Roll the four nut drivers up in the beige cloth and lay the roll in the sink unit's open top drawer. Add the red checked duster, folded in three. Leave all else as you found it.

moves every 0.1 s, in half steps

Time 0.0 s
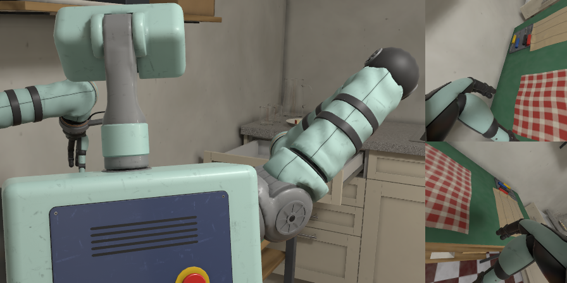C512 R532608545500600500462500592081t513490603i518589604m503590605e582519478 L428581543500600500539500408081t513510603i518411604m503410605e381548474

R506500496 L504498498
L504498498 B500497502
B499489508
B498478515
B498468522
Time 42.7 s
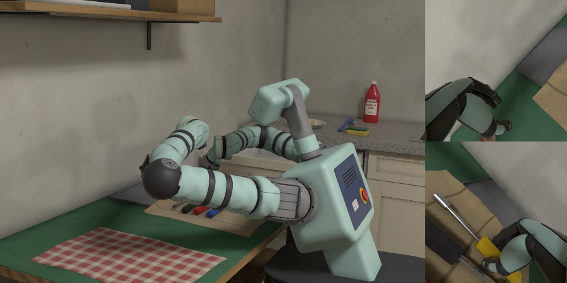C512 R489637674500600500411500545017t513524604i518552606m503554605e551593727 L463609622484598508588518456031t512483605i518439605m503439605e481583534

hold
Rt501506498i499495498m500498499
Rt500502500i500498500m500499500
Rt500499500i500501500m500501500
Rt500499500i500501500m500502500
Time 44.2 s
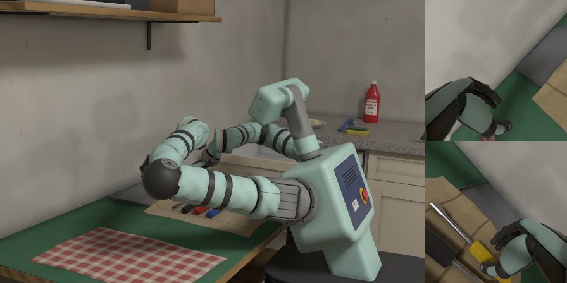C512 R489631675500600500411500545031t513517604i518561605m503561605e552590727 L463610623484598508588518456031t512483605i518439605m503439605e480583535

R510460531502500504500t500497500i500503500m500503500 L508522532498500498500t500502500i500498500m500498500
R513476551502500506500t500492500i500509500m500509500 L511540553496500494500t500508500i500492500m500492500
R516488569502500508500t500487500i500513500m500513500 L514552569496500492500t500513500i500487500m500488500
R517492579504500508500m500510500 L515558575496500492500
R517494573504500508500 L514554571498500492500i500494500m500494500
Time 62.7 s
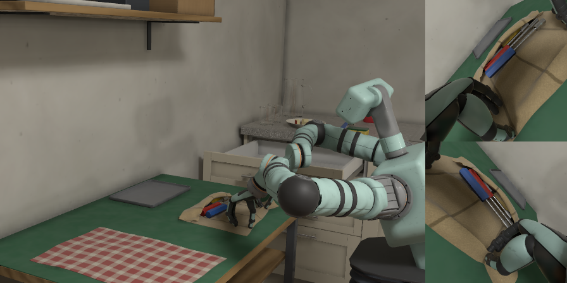C512 R546638658498600501411498545006t513531602i517542603m503556604e596588716 L525638617499600501589502455027t512489604i517448604m503453604e555589530

Rt501509497i500491497 Lt502479496i500508498m500506498
Rt501510497m500497500 Lt502485497i500506499m500506499
Rt501511497i499490497m500497500 Lt501488498i500505500m500506500
Rt501512496m500497500 Li500505499m500505500
R504500502i498489496m500497500 Lt501492498i500505499m500506499
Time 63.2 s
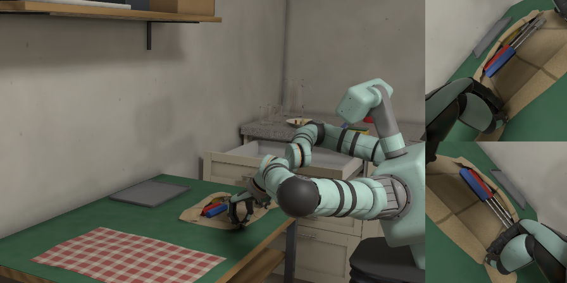C512 R545638658498600501411498545002t512530603i516540604m503550603e597587716 L525638617498600501589502455000t514470602i517457602m504460603e555590530

Rt502514495i500488495m500497500 L504500500t500492497i500507498m500507498
Lt500491497m501507498
Rt502515495i496489495m500497500 Lt500490497i499508498m501506499
Ri497488494
Rt503515495m500497500 Li499508497
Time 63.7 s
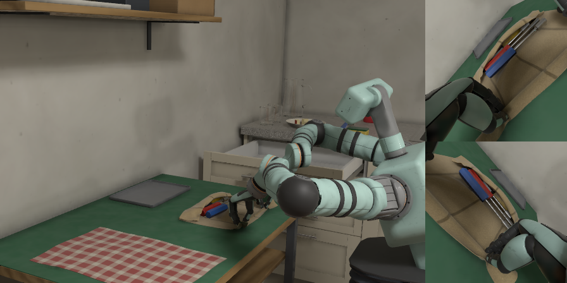C512 R545638658498600501411498545000t511532603i518539605m503547603e597587716 L525638617498600501589502455000t515470602i517458603m505464604e555589530

Ri497487493 Lt500488496i500509497
Ri498486493 Lt500487496
Rt504515494
Lt499486495i499509496
R500492502 L500494504498500498500
R496480502500500498500 L496482506
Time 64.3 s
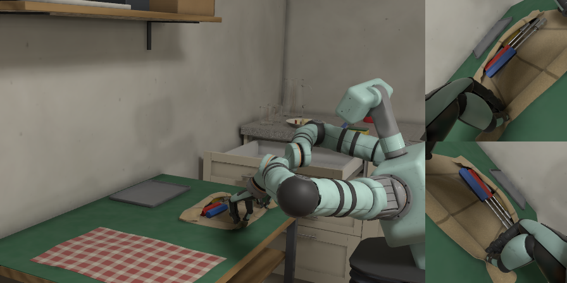C512 R545637658499600501411498545000t511533603i518540605m503546604e597587716 L524638617499600500589501455000t515471603i518459604m505465604e554590530

R492472504 L494472506500500498500
R494472504 L496470506500500498500
R498482502498500500500 L498480504
L500492502
hold
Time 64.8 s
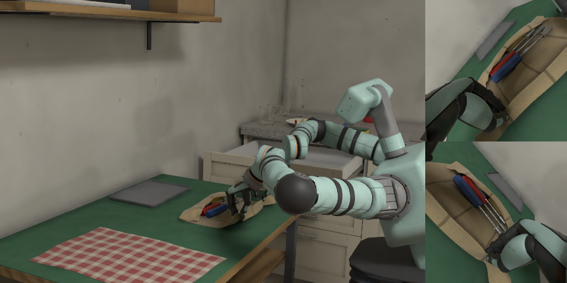C512 R543632659500600500411500545000t511533603i518540605m503546604e597584716 L523632618500600500589500455000t515471603i518459604m505465604e554588532

hold
hold
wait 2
R506498502
hold
hold
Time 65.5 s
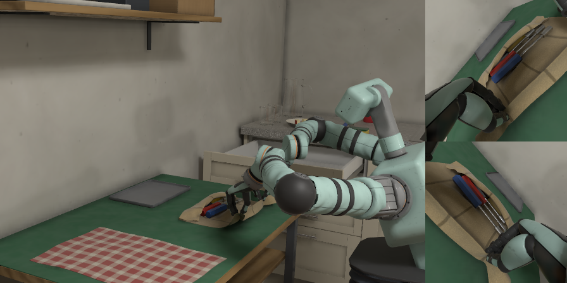C512 R543632659499600500411500545000t511533603i518540605m503546604e598584716 L523632618500600500589500455000t515471603i518459604m505465604e554588532

hold
R485474511 L483474513
R463450524 L464450526
R452448533502500502500 L454446533500500502500
R448456533502500504500 L446454533502500504500
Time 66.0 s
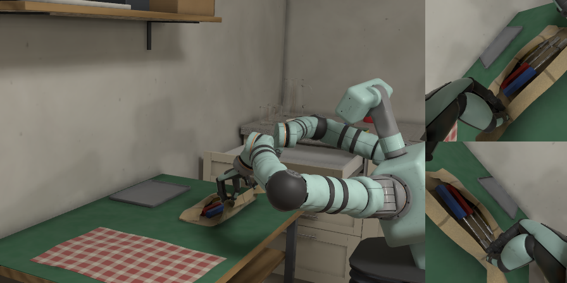C512 R534623665499600501411499545000t511533603i518540605m503546604e598582717 L514623624500600500589500455000t515471603i518459604m505465604e549588537

R440466534502500508500 L438464534504500508500
R434476534505500512500 L434476536505500512500
R434490536507500514500 L434492536505500514500
R436504536507500514500 L434504534507500514500
R438518534507500514500 L436518534507500514500
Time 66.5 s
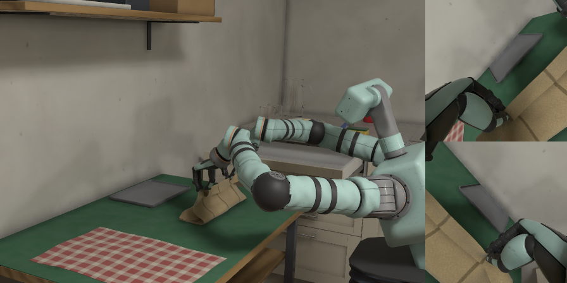C512 R515620675490599505411489545000t511533603i518540605m503546604e596586714 L494620633491599505589510455000t515471603i518459604m505465604e543592548

R440528532507500514500 L438528532507500514500
R444532532505500514500 L442532530507500514500
R448534529505500514500 L446534529507500514500
R459538525505500512500 L455538525505500512500
R469540518505498510500 L467540518505500510500
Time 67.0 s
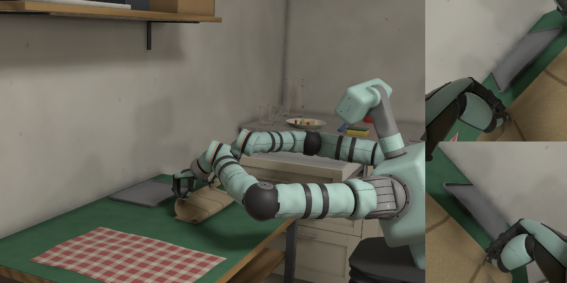C512 R500629682481598510413479544000t511533603i518540605m503546604e593595710 L479629641482598509587521456000t515471603i518459604m505465604e538601557

R475542516504498508500 L473542516505500510500
R481540513502500508500 L479540513504500508500
R490526507 L488526507
R502510502m500497498
R508502499 L504498500500500502500
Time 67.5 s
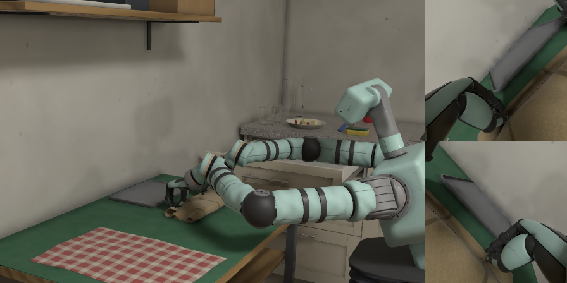C512 R495636685477597512414474543000t511533603i518539605m503546604e592600708 L474636643478597511586525457000t515471603i518459604m505465604e538607559

hold
Rm501498499
hold
hold
hold
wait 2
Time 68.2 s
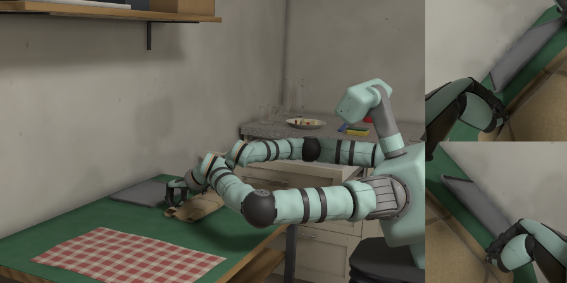C512 R495636685477597512414474543000t511533603i518539605m504546603e592600708 L474636643477597511586525457000t515471603i518459604m505465604e538607559

R504500502t503514495i498488494 L502500502i499508496m499503498
R500500504t503507498i499497498m500502500 L498500504t498493498i500501499m499496500
R500500504t502496501i500510501m500507502 L496500504t498502500i500490501m499487501
R500498504t502490502i500515501m499510502 L496500502t497506501i500486501m499481501
R500498504t502488502i500515500 L498498502t497508502i500486501m499483501
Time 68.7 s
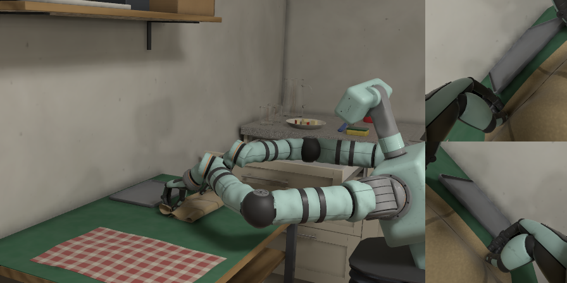C512 R493636685477597512413474543006t512530604i518547605m504551605e591600707 L473636644477597511586525456006t514471603i518452605m504454605e537607560

R500500502t501492501i500510500 L498498504i500492501
R502500502i500503500m500501500 L498498504t499504501
R502496504t500499500i500501500m500501500 L498496504t500504500i500499500m500498500
R500476502498500498500t500494500i500505500m500506500 L498476506498500498500t500509500i500494500m500493501e494490532
R502454496496500494500t500490500i500510500m500510500 L502454506498500494500t500511500i500491500m500490501
